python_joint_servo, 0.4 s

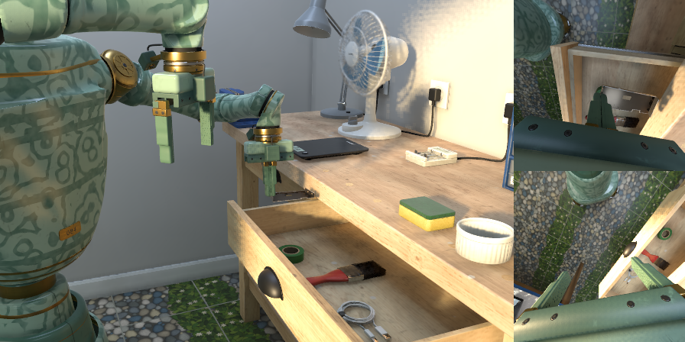R joints 130 16 -101 91 -96 106 -142, 480 -35 346, 0 0 -100, 0 100 0, 110. L joints 44 65 -32 114 112 -113 21, 458 344 143, 10 -14 -99, 79 62 -1, 0. Torso joints 254. Camera 918 -708 548, -41 86 -30, 91 42 -1
right.servo_j([2.267, 0.280, -1.761, 1.587, -1.679, 1.850, -2.479])
right.gripper.move(0.110)
left.servo_j([0.764, 1.126, -0.553, 1.991, 1.949, -1.966, 0.371])
left.gripper.move(0.000)
torso.move(0.254)

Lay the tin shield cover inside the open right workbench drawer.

right.servo_j([2.265, 0.280, -1.762, 1.587, -1.680, 1.849, -2.478])
left.servo_j([0.593, 1.009, -0.515, 1.841, 1.698, -1.810, 0.161])
